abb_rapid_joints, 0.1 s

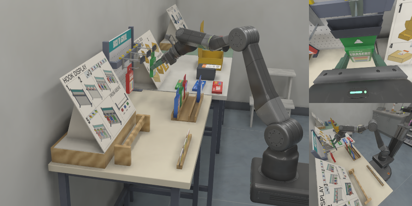R joints 35 40 48 39 51 129, 705 -384 975, 81 3 -59, 3 -100 0, 69. Torso joints 251. Base. Camera 243 1537 1508, 22 -91 -35, -97 -24 1
MoveAbsJ [35.1,40.4,48.3,38.7,50.8,129.2], vmax, fine, tool0;
g_MoveTo 68.8;
Set_torso [250.7];
Set_base [0.0,0.0,0.0];

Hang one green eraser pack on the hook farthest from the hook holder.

MoveAbsJ [34.3,41.9,46.1,37.9,50.6,130.6], vmax, fine, tool0;
g_MoveTo 62.6;
Set_base [0.1,0.0,0.0];
